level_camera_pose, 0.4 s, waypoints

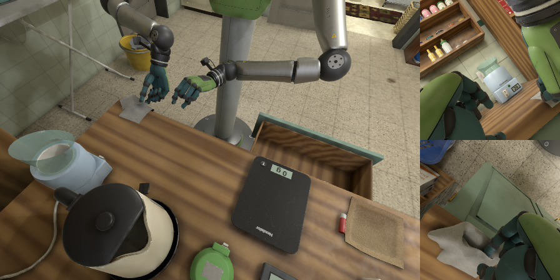R -226 505 500, -41 31 -86, 14 95 28, 4, tips 15 33 125, 16 61 125, 6 43 74, -10 40 66, -21 39 59. L -93 486 475, -59 62 -51, 47 78 40, 23, tips 15 -20 124, 15 -73 126, 6 -43 75, -10 -41 66, -21 -40 59. Camera 1388, 2 83 55, 100 -2 0
R444626375459531414514595528004t500500500i500500500m500500500r500500500l500500500 L477621369441562449547578540023t500500500i500500500m500500500r500500500l500500500

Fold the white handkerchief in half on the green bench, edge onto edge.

R443627374461545420520589541005t500499500m500501499 L477621369441562448547579540023i499500500m500500499
